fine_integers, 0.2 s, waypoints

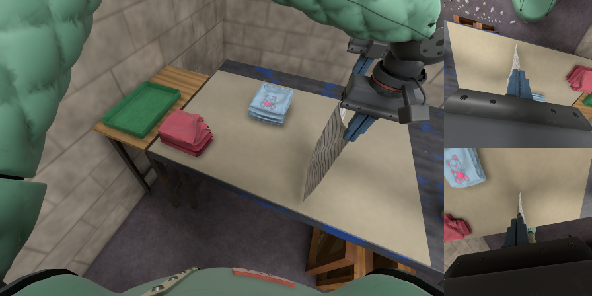R 640 -389 1203, 0 0 -100, -41 -91 0, 1. L 422 -289 1204, 0 1 -100, 41 91 1, 2. Base. Head 0 52. Camera 138 -8 1521, 62 0 -79, 0 -100 -1
63989,-38868,120300,-30685,6592,-19,142,42222,-28877,120352,-6649,-30670,-98,172,0,0,0,-8,8994

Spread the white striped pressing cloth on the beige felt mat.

62899,-41419,120222,-30709,6596,6,0,41035,-31411,120309,-6628,-30680,-31,0,7,1,-2,-12,8992
